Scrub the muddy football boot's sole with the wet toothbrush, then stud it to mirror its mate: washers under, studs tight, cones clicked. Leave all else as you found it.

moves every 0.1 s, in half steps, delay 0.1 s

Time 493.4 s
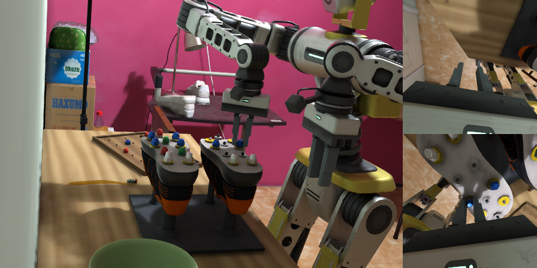C517 R534596543500600500403500524016e497526603 L561582457500600500474500597030e630544444

R500500500500614500500
R500500500500614500500e501490498
R500500500500614500500
R500500500500616500500
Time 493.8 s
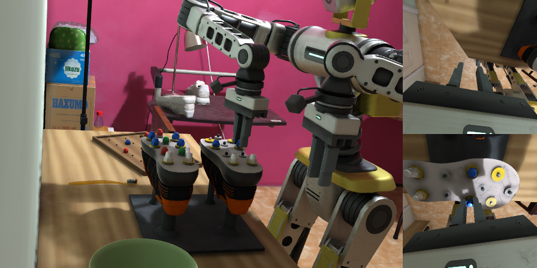C517 R534596543500600500454500589016e497525602 L561582457500600500474500597030e630543444

R499500502500616500500e504484500
R499500502500614500500
R499500502500614500500
R500500500500616500500
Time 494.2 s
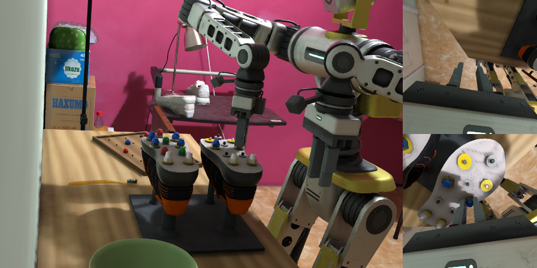C517 R534596543500600500539500592016e498522602 L561582457500600500474500597030e630544444

R502500501500616500500
R501500503500614500500
R501500503500614500500e505482498
R501500503500616500500
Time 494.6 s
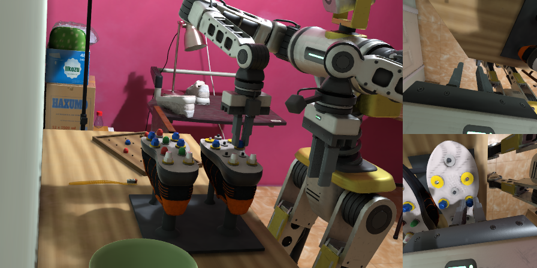C517 R534596543500600500595500530016e498520602 L561582457500600500474500597030e630543444

R502500501500616500500
R502500501500614500500
R502500501500614500500
R502500501500614500500
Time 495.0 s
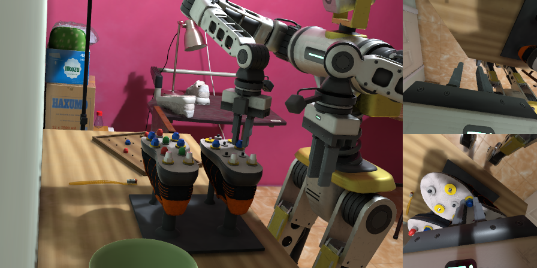C517 R534596543500600500589500455016e499517601 L561582457500600500474500597030e630543444

R502500501500614500500e505482498
R502500501501616498500
R502500501501616498500
R502500501500614500500e509478495
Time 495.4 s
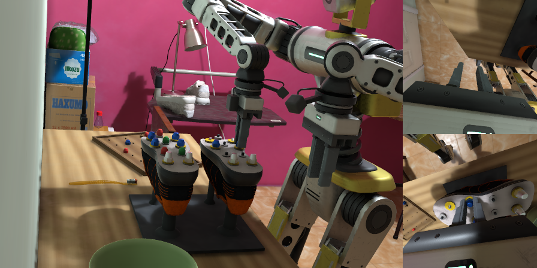C517 R534596543500600500512500401016e500514601 L561582457500600500474500597030e630543444

R502500501500614500500
R502500501500590500500
R502500501500542500500
R502500501500510500500
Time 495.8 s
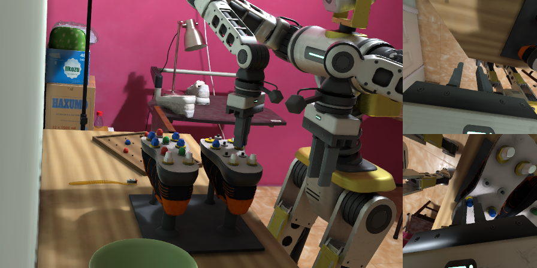C517 R534596543500600500444500417016e502510600 L561582457500600500474500597030e630543444

hold
hold
R502500501501498498511
hold
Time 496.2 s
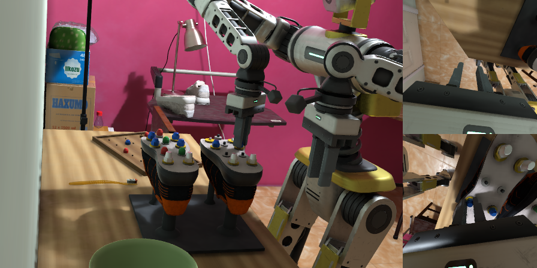C517 R534596543500600500442500418017e502510600 L561582457500600500474500597030e630543444

hold
hold
R498500499500474500500
R500500500500428500500
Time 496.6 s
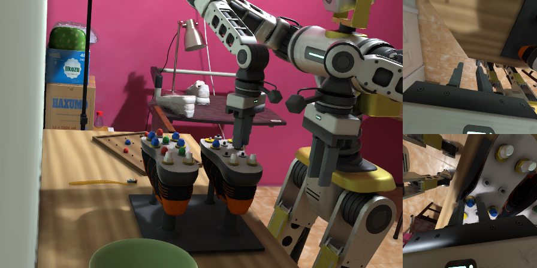C517 R534596543501600500445500416027e502510600 L561582457500600500474500597030e630543444

R500500500500396500500
R499500502500386500500e494514504
R498500499500386500500
R500500500500386500500
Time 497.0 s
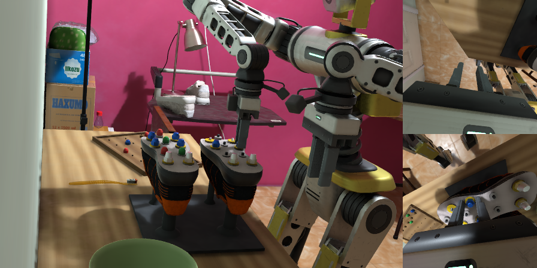C517 R534596543501600501519501402027e500513600 L561582457500600500474500597030e630543444

R500500500500386500500
R500500500498384499500
R500500500500384500500e497510503
R500500500500386500500
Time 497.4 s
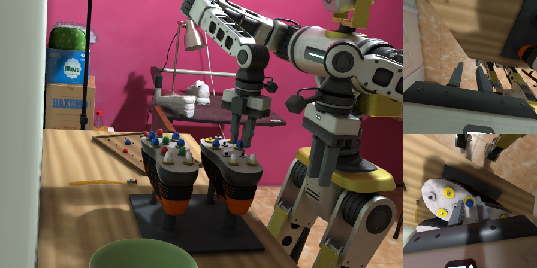C517 R534596543500600501587500451027e499517601 L561582457500600500474500597030e630543444

R500500500500386500500
R497500501500386500500
R500500500500386500500e497508503
R500500500500384500500
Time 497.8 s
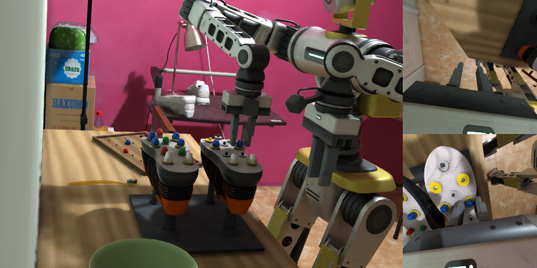C517 R534596543500600501594500535027e498520602 L561582457500600500474500597030e630543444

R500500500500384500500
R500500500500386500500
R500500500500386500500e497508503
R500500500500386500500
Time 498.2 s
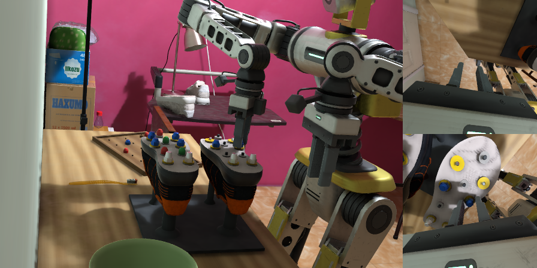C517 R534596543499600500533500594027e497523602 L561582457500600500474500597030e630543444

R500502500500384500500
R500502500500384500500e499506502
R500500500500386500500
R500498500500386500500
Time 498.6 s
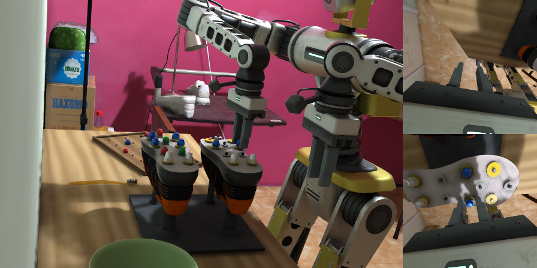C517 R534596543500600499449500586027e497524603 L561582457500600500474500597030e630543444

R500500500500386500500
R500500500500386500500e501502498
R500500500500410500500
R500500500500456500500
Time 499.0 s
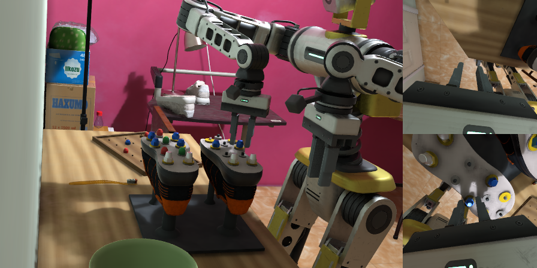C517 R534596543500600499402501519027e497526603 L561582457500600500474500597030e630543444

hold
hold
R500500500500502500473
hold
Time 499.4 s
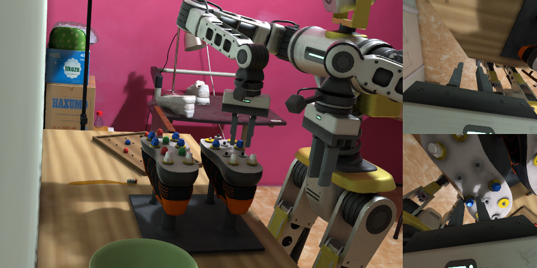C517 R534596543501600499400501508027e496526603 L561582457500600500474500597030e630543444

hold
hold
R501500498502508501500
R501500498502548501500
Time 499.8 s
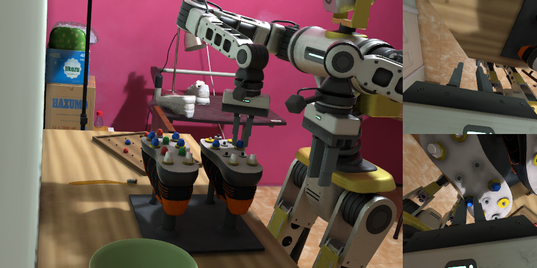C517 R534596543501600499400501510016e496526603 L561582457500600500474500597030e630543444

R501500498501590503500
R501500498502610501500
R501500498500614500500
R501500498500616500500e504486495
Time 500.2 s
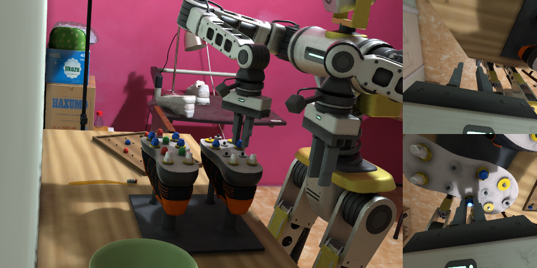C517 R534596543500600501428499569016e497525602 L561582457500600500474500597030e630543444

R501500498500616500500
R501500498500614500500
R501500498500614500500
R499500497500616500500
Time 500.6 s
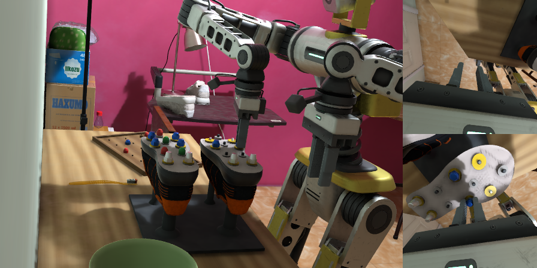C517 R534596543500600501507499600016e497523602 L561582457500600500474500597030e630543444

R499500497500616500500
R499500497500614500500e503488499
R499500497500614500500
R499500497500616500500
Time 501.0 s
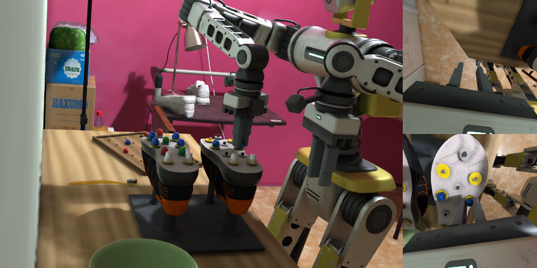C517 R534596543501600500581499559016e498521602 L561582457500600500474500597030e630543444

R499500497500616500500e505484498
R498500499500614500500
R498500499500614500500
R498500499500616500500
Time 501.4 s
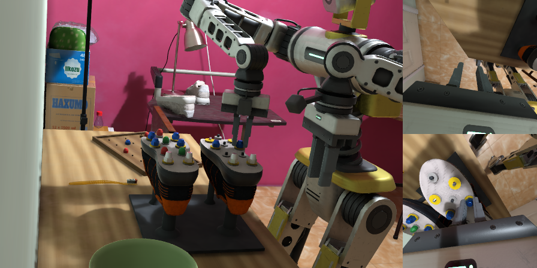C517 R534596542501600500597499476016e499518602 L561582457500600500474500597030e630543444

R498500499500616500500
R498500499500614500500e509476495
R500500500502614501500
R500500500502614501500
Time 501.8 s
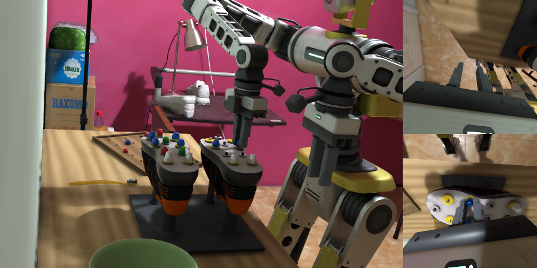C517 R534596543500600499544499410016e500515601 L561582457500600500474500597030e630543444

R500500500500614500500
R500500500500616500500
R500500500500608500500
R500500500500566500500
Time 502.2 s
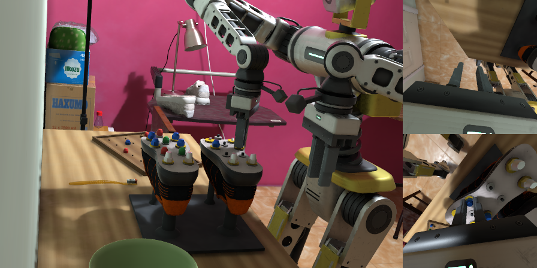C517 R534596543500600499460499409016e501511600 L561582457500600500474500597030e630543444

R500500500500522500500
hold
R500500500500500500500
R500500500500500500511
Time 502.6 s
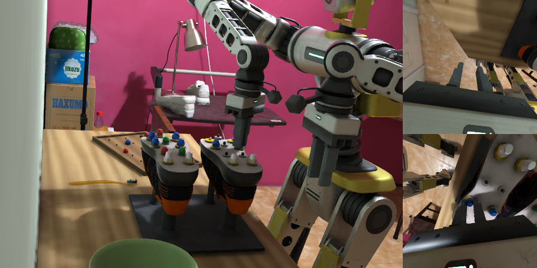C517 R534596543500600499443499418016e502510600 L561582457500600500474500597030e630543444

hold
hold
hold
R500500500500492500500
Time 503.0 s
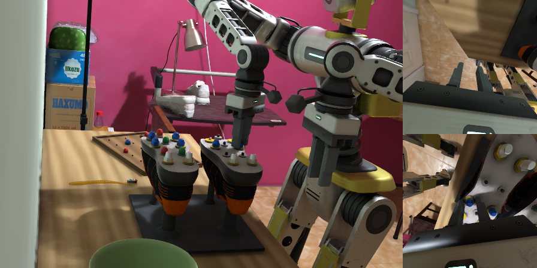C517 R534596543500600499443499418027e502510600 L561582457500600500474500597030e630543444

R500500500502454501500
R500500500503412499500
R501500498501394498500
R500502500500390500500e495512502
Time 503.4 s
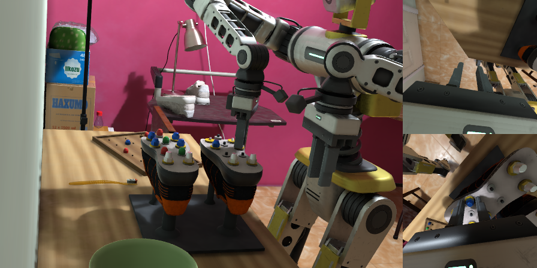C517 R534596543500600500484500401027e501512600 L561582457500600500474500597030e630543444

R500500500499390502500
R500500500500390500500
R500500500500390500500
R498500499500390500500
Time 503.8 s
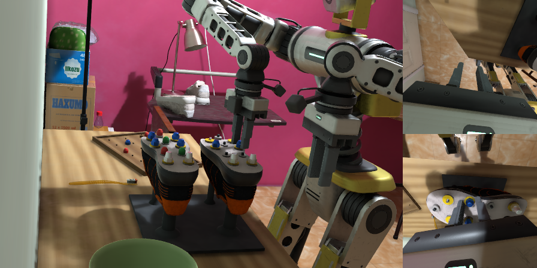C517 R534596543500600500563500422027e500515601 L561582457500600500474500597030e630543444

R501500498500390500500
R500500500500390500500e497510501
R500500500500390500500
R502500501500390500500
